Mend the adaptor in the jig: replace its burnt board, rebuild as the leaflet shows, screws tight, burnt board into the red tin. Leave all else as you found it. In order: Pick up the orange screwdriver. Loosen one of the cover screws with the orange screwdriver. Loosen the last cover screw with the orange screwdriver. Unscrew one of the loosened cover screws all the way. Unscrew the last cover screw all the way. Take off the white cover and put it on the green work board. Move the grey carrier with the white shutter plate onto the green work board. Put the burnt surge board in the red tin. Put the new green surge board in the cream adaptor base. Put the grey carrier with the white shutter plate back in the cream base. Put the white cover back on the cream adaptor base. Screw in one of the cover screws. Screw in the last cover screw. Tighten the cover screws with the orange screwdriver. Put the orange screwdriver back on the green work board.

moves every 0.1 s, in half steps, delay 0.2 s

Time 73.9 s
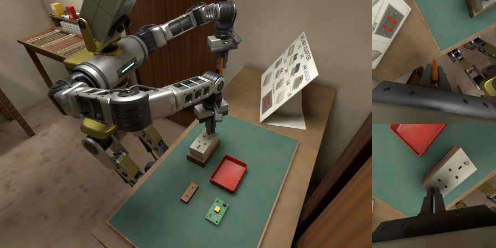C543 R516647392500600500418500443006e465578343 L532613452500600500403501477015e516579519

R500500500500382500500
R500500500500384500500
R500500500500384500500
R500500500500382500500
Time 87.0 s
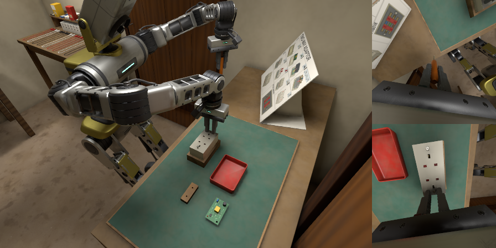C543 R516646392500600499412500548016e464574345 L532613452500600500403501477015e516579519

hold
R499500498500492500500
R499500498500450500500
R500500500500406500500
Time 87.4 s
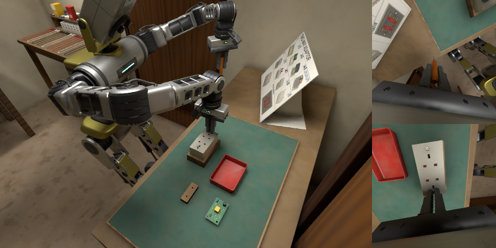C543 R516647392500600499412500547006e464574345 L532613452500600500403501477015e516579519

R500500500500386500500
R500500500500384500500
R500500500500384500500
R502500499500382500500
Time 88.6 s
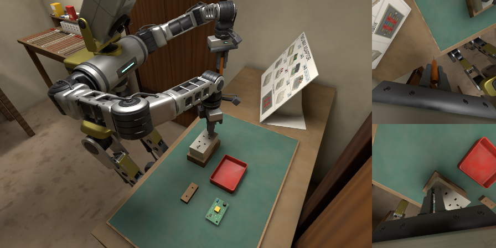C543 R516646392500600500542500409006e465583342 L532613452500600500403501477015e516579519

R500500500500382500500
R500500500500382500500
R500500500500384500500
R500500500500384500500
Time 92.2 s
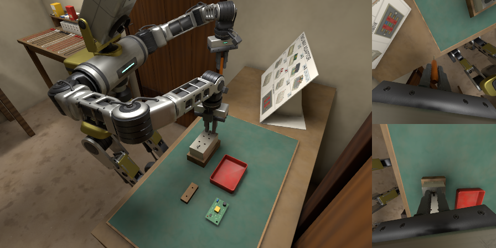C543 R516646392500600500580500440016e465584341 L532613452500600500403501477015e516579519

R500500500500618500500
R500500500500618500500e499482504
R500500500500616500500
R500500500500616500500
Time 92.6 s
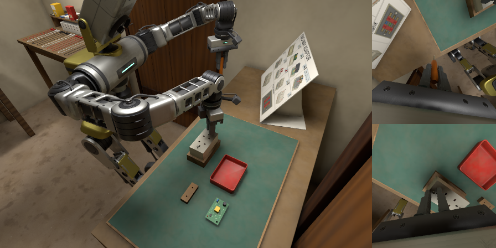C543 R516646392501600500502500400016e464581342 L532613452500600500403501477015e516579519

R500500500500618500500
R500500500500618500500
R500500500500616500500
R500500500500616500500
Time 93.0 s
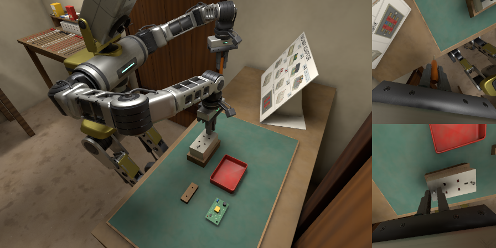C543 R516646392500600500423500436016e464579343 L532613452500600500403501477015e516579519

R500500500500618500500
R500500500500618500500
R500500500500608500500e498482505
R500500500500566500500
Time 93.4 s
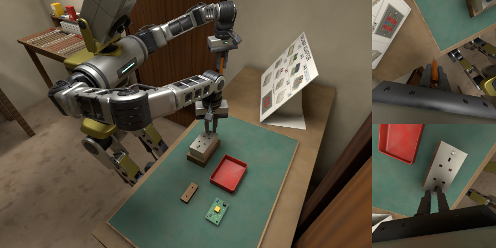C543 R516646392500600499402500520016e464576344 L532613452500600500403501477015e516579519

R500500500500524500500
R500500500
hold
R500500500500498500484
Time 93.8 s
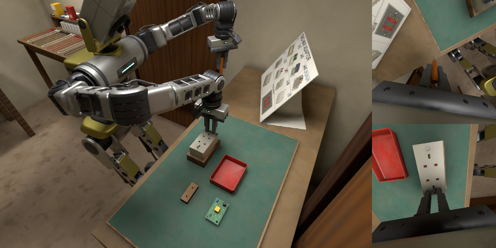C543 R516646392500600499413500549016e464575345 L532613452500600500403501477015e516579519

hold
hold
hold
R500500500500492500500
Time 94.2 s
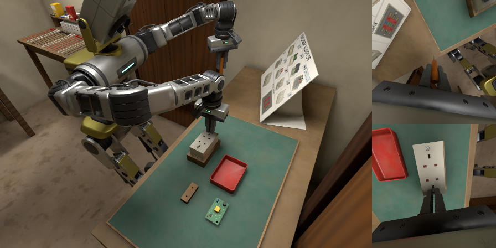C543 R516646392500600499412500548006e464575345 L532613452500600500403501477015e516579519

R500500500500450500500
R500500500500406500500
R500500500500388500500
R500500500500384500500
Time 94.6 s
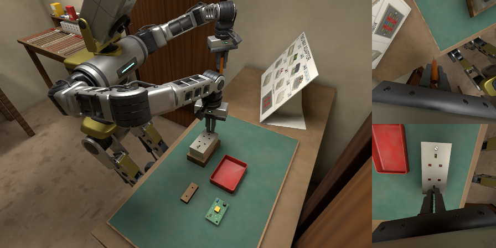C543 R516646392500600499401500513006e464576344 L532613452500600500403501477015e516579519

R500500500500382500500
R500500500500382500500
R500500500500384500500
R500500500500384500500
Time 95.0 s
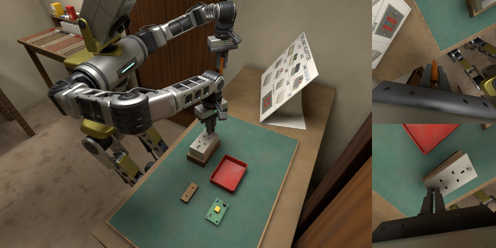C543 R516646392500600500428500430006e464580343 L532613452500600500403501477015e516579519

R502500499500382500500e499504498
R502500499500382500500
R500500500500384500500
R500500500500384500500
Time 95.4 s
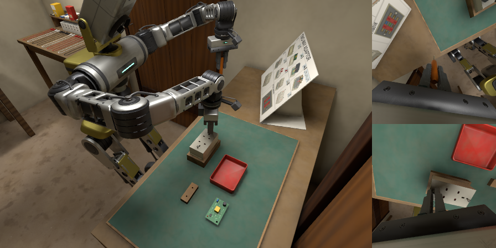C543 R516646392500600500510500401006e465582342 L532613452500600500403501477015e516579519

R500500500500382500500
R500500500500382500500
R500500500500382500500
R500500500500382500500
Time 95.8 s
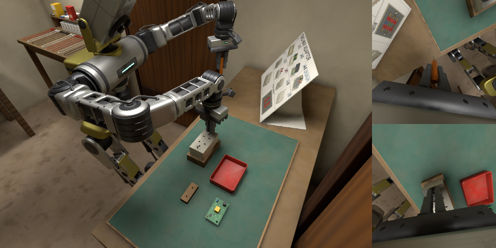C543 R516646392500600500584500446006e465584342 L532613452500600500403501477015e516579519

R500500500500384500500
R500500500500384500500
R500500500500382500500e500500500
R500500500500382500500
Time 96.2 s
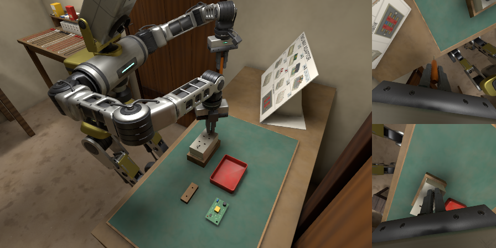C543 R516646392500600500595500532006e465586341 L532613452500600500403501477015e516579519

R500500500500384500500
R500500500500384500500
R500500500500382500500
R500500500500382500500
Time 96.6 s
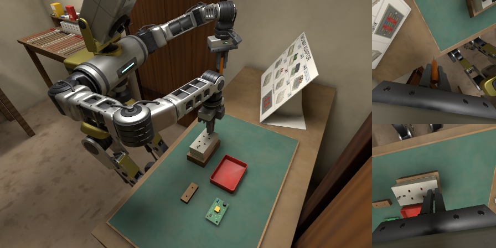C543 R516646392500600500534500594006e465587341 L532613452500600500403501477015e516579519

R500500500500384500500
R500500500500392500500
R500500500500432500500
R499500498500476500500
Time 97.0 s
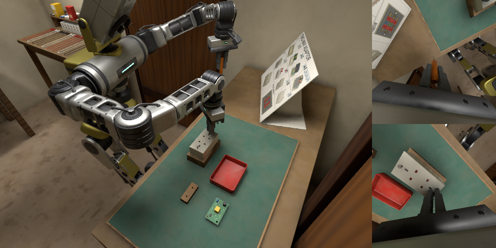C543 R516646392500600500450500586006e465589341 L532613452500600500403501477015e516579519

hold
hold
R500500500498502501510
hold
R500500500500500500500
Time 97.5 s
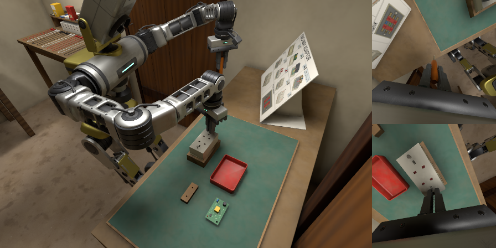C543 R516646392500600500441500581006e465589341 L532613452500600500403501477015e516579519

hold
R500500500500508500500
R500500500500550500500
R500500500500594500500e501490502
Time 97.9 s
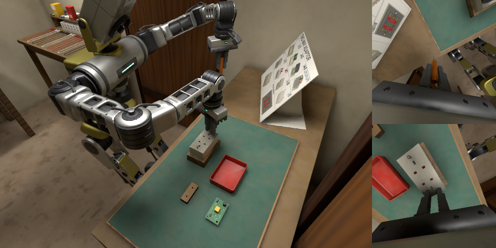C543 R516646392500600500443500582016e465589341 L532613452500600500403501477015e516579519

R500498500500612500500
R500498500500616500500
R500500500500618500500
R500500500500618500500
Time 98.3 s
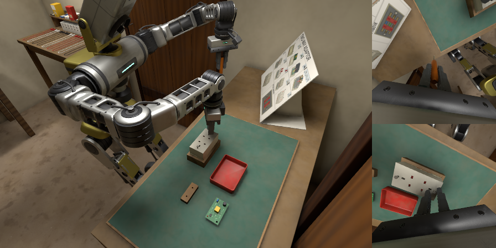C543 R516646392499600500519500598016e465587341 L532613452500600500403501477015e516579519

R501500502500616500500
R500500500500616500500
R500500500500618500500e497488499
R500500500500618500500
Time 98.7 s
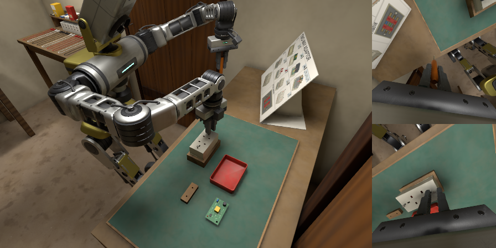C543 R516646392500600500589500547016e465586341 L532613452500600500403501477015e516579519

R500500500500616500500
R500502500500616500500
R500500500500618500500
R500500500500618500500
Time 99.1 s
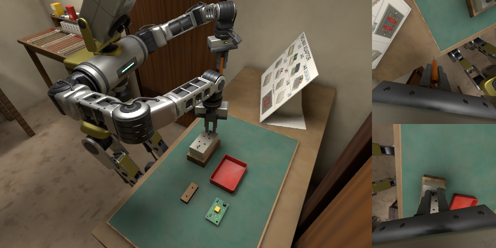C543 R516646392500600500591500460016e465584341 L532613452500600500403501477015e516579519

R500500500500616500500
R500500500500616500500e499486503
R500500500500618500500
R500498500500618500500
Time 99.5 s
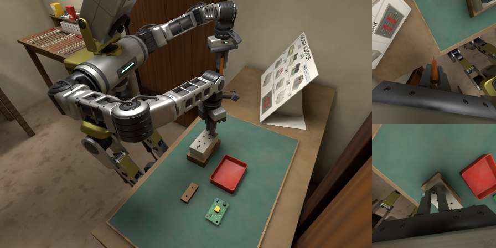C543 R516646392500600500525500403016e464582342 L532613452500600500403501477015e516579519

R500498500500616500500
R500500500500616500500
R500500500500618500500e500482506
R500500500500618500500
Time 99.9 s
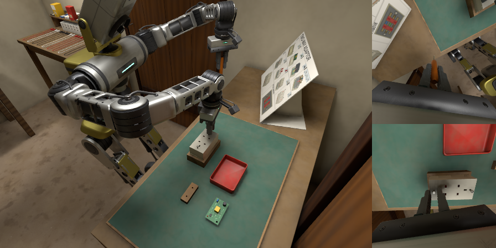C543 R516646392500600500440500420016e464580342 L532613452500600500403501477015e516579519

R498500501500618500500
R500500500501616502500
R500500500501616502500
R500500500500610500500
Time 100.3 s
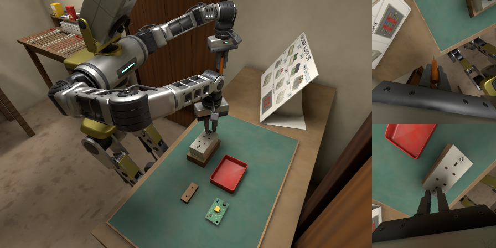C543 R516646392500600500400500497016e464577343 L532613452500600500403501477015e516579519

R500500500500568500500
R500500500500522500500
hold
hold
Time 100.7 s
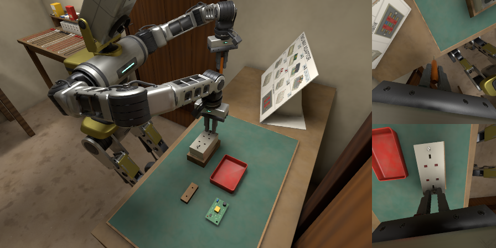C543 R516646392500600500412500548016e464575344 L532613452500600500403501477015e516579519

R500500500500500500484
hold
hold
hold
R500500500500472500500
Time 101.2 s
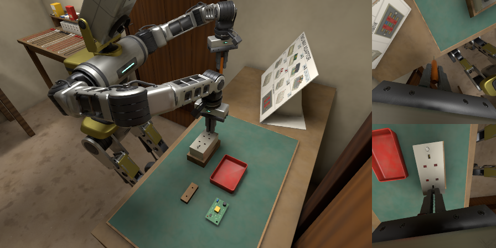C543 R516646392500600500412500548006e464575344 L532613452500600500403501477015e516579519

R500500500500424500500
R500500500500394500500
R500500500500386500500
R500500500500384500500
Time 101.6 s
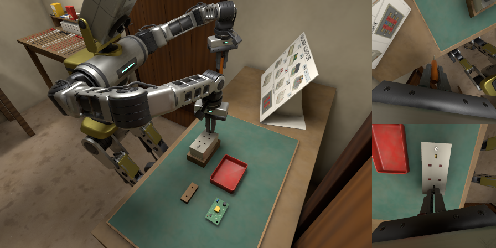C543 R516646392500600500401500512006e464577343 L532613452500600500403501477015e516579519

R500500500500382500500
R500500500500382500500e499506496
R500500500500384500500
R500500500500384500500
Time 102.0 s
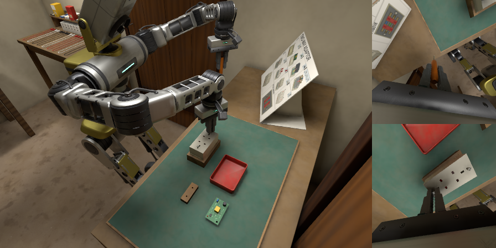C543 R516646392500600500428500430006e464580343 L532613452500600500403501477015e516579519

R500500500500382500500
R500500500500382500500
R500500500500384500500
R500500500500384500500
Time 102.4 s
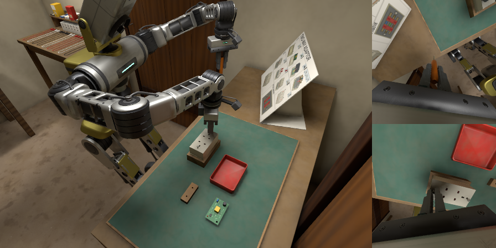C543 R516646392500600500510500401006e465582342 L532613452500600500403501477015e516579519

R500500500500382500500
R500500500500382500500
R500500500500382500500e500502500
R500500500500382500500
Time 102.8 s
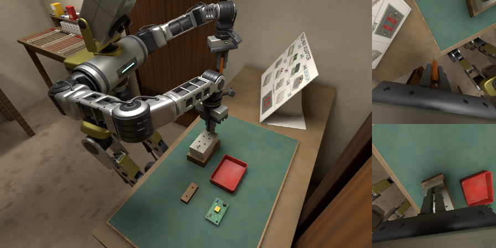C543 R516646392500600500584500446006e465585342 L532613452500600500403501477015e516579519

R500500500500384500500
R500500500502384499500
R500500500500382500500
R500500500500382500500
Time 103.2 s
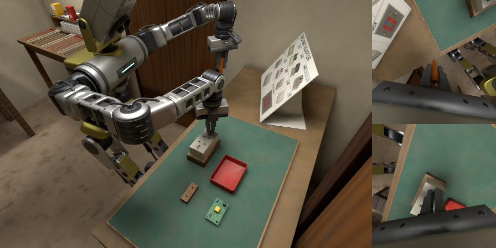C543 R516646392500600500595500532006e465586341 L532613452500600500403501477015e516579519

R500500500500384500500
R500500500500384500500
R500500500500382500500
R500500500500382500500e500500500
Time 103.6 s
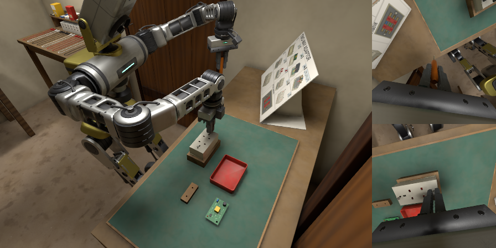C543 R516646392500600500534500594006e465588341 L532613452500600500403501477015e516579519

R502500499500384500500
R500500500500410500500
R500500500500456500500
hold
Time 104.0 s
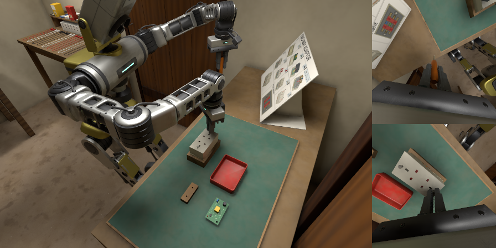C543 R516646392499600500450499587006e465589341 L532613452500600500403501477015e516579519

hold
R500500500500502500540
R500500500500500500540
R500500500500500500540
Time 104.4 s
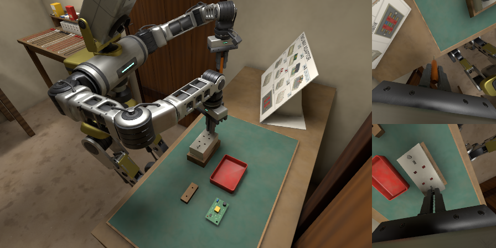C543 R516646392499600500441499580006e465589341 L532613452500600500403501477015e516579519

R500500500500500500531
hold
hold
hold
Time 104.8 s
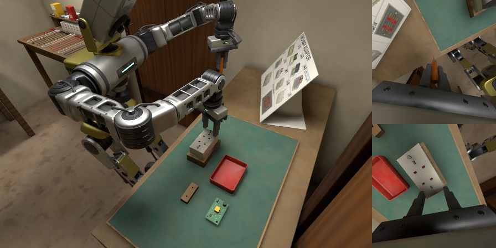C543 R516646392499600500441499580046e465589341 L532613452500600500403501477015e516579519

hold
R500498500
R500490500
R500482500500506500500
R499482496500530500500
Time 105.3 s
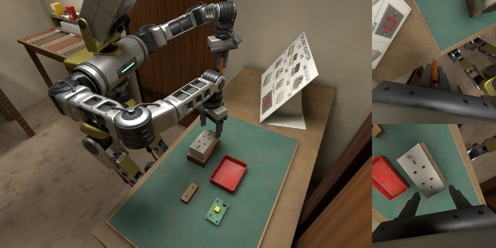C543 R516645392499600500441499580072e465588341 L532613452500600500403501477015e516579519

R495488493500556500500
R492496490500576500500
R492498490500586500500
R494500489500590500500
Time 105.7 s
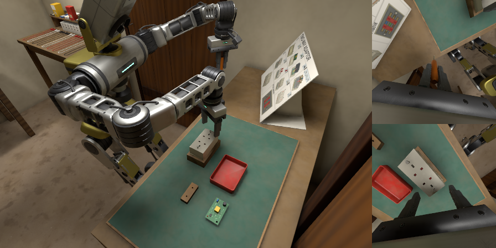C543 R515642391500600500467500595072e464587340 L532613452500600500403501477015e516579519

R494500489500590500500e494486494
R492500490500590500500
R491498488500590500500
R493498488500590500500
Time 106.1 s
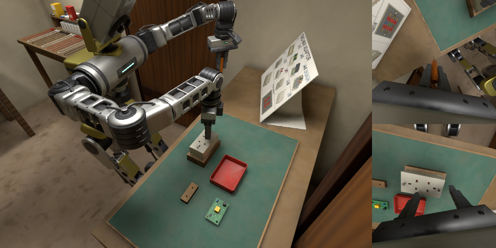C543 R514642388500600500535500594072e462584338 L532613452500600500403501477015e516579519

R494498489500590500500
R492500490500590500500
R492500490500590500500
R492500490500590500500
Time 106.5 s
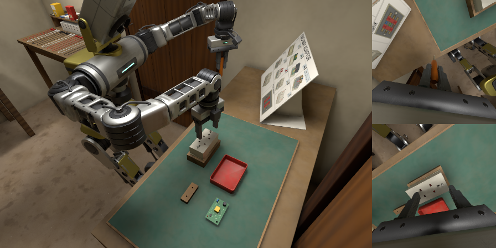C543 R512642386500600500587500550072e460583336 L532613452500600500403501477015e516579519

R492500490500590500500
R494500489500588500500e491490493
R494498489500580500500e492486495
R495498493502562499500
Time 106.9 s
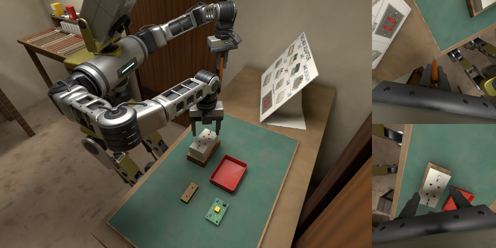C543 R510642384500600500598500483072e458582334 L532613452500600500403501477015e516579519

R497500497502542499500
R499500496500522500500
R499500498
hold
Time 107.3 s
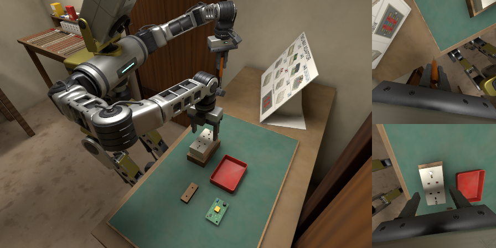C543 R510641382501600501583500444072e457581333 L532613452500600500403501477015e516579519

hold
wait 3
R501516502
R501532502501502502500
R500538500
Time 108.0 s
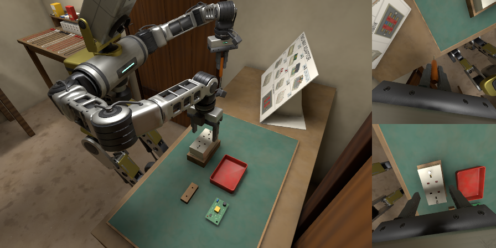C543 R510642382501600500582500443072e457581333 L532613452500600500403501477015e516579519

R500538500
R498530501
R498522501
R500512500
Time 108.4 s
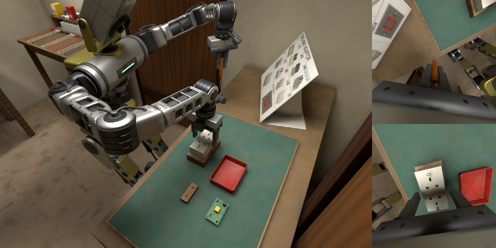C543 R510650382500600500582501442072e458585333 L532613452500600500403501477015e516579519

hold
hold
hold
R500500500500500500460
R500500500500500500460
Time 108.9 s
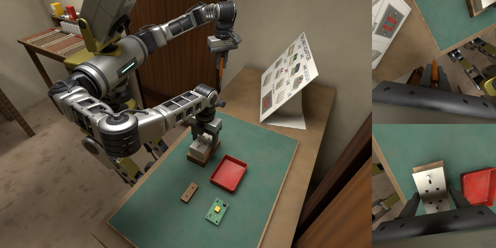C543 R509652382500600501582500442072e458586333 L532613452500600500403501477015e516579519

R500500500500500500460
R500500500500500500490
R500490500500500500490
R500472500500500500490
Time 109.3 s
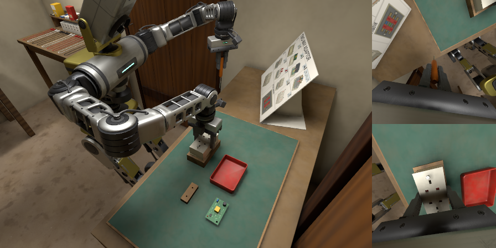C543 R509652382500600501582500442057e458586333 L532613452500600500403501477015e516579519

R500456500
R500450500
R511452502
R532456506
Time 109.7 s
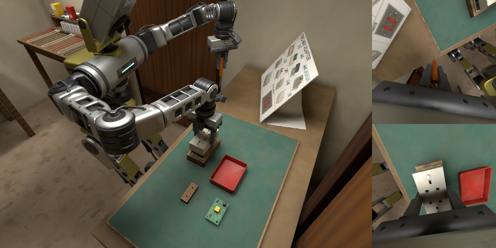C543 R509644382500600501582500443057e457582333 L532613452500600500403501477015e516579519

R559468510
R585486516
R598500518
R598506518
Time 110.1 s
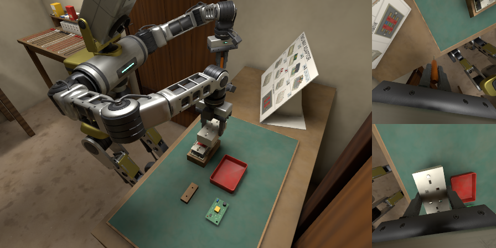C543 R522637385499600501582501442057e464580342 L532613452501600500403501477015e516579519

R584520514
R557546509
R531566504
R513574502
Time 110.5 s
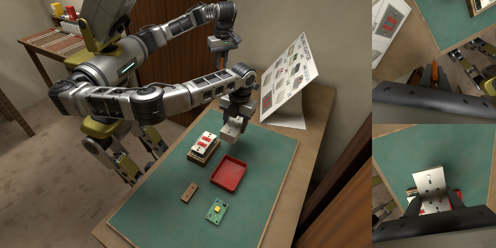C543 R539642388499600501582501442057e474586358 L532613452501600500403501477015e516579519

R502570499
R500564500
R500550500
R500528500
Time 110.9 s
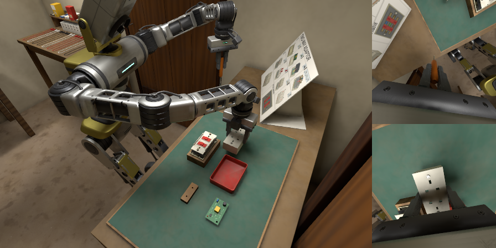C543 R541657388500600501582501442057e475594360 L532613452500600500403501477015e516579519

R500512500
hold
hold
R500502500500500500515
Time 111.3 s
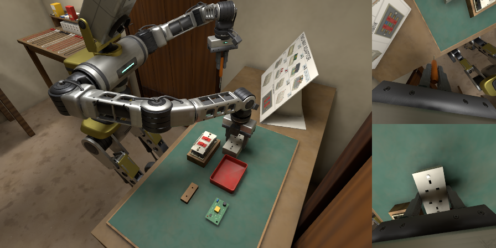C543 R541661388500600501582500442057e475596361 L532613452500600500403501477015e516579519

hold
hold
hold
R500496500
